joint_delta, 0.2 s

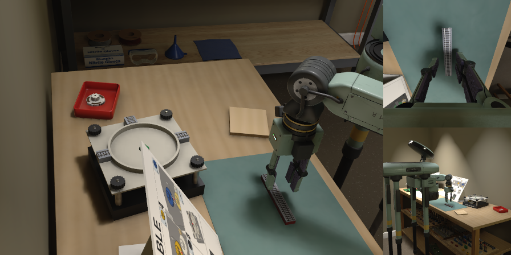R joints -97 105 68 140 65 92 46, 491 109 64, 1 0 -100, -100 4 -1, 38. Torso joints 579. Base. Camera 880 662 703, -24 -74 -63, -96 25 7

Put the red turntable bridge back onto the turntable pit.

R495504519505507486475500 B500500500
